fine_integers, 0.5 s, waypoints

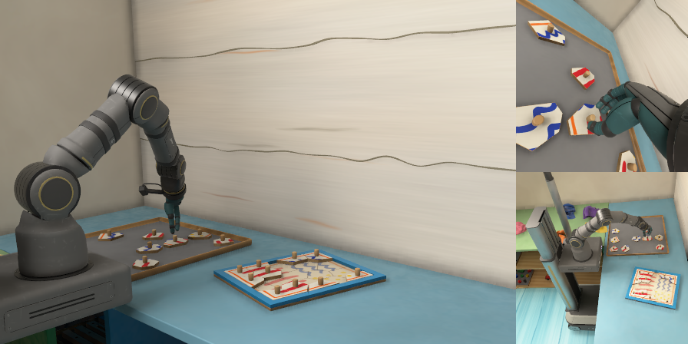R 517 236 812, -4 -3 -100, 66 75 -5, 26, tips 13 20 104, 18 59 105, 3 59 105. Base. Camera -435 -1113 1228, 68 71 -16, 72 -69 -3
51693,23633,81234,-10933,-29216,683,2620,1292,1999,10423,1795,5903,10534,298,5855,10530,0,0,0

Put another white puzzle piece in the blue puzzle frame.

51742,23612,81055,-9060,-30066,-38,2638,1334,1955,10342,1797,5898,10536,295,5850,10534,21,23,0
